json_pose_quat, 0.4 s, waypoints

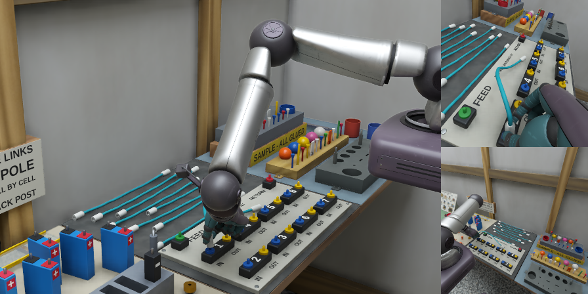R 444 255 73, 39 -2 -92, 1 -100 2, 3, tips 16 34 124, 16 60 126, 7 44 65, -10 43 57, -21 42 52. Base. Camera -197 1218 714, 51 -79 -35, -83 -55 3
{"arm": {"position": [0.444, 0.255, 0.073], "rotation": [0.010, 0.980, 0.009, 0.200], "gripper": 0.003, "thumb": [0.016, 0.034, 0.124], "index": [0.016, 0.060, 0.126], "middle": [0.007, 0.044, 0.065], "ring": [-0.010, 0.043, 0.057], "little": [-0.021, 0.042, 0.052]}, "base": [0.000, 0.000, 0.000]}

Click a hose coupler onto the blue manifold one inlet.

{"arm": {"position": [0.441, 0.256, 0.071], "rotation": [0.029, 0.999, 0.008, 0.026], "gripper": 0.000, "thumb": [0.016, 0.048, 0.120], "index": [0.018, 0.046, 0.121], "middle": [0.007, 0.045, 0.063], "ring": [-0.010, 0.043, 0.056], "little": [-0.021, 0.041, 0.051]}}
